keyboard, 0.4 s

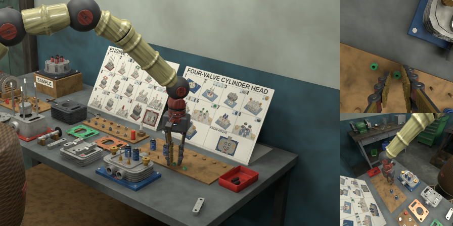R 43 894 1707, 0 100 0, -96 0 28, 22. Base. Camera 929, 1 38 92, 100 -3 0

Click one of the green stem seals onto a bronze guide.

> f4
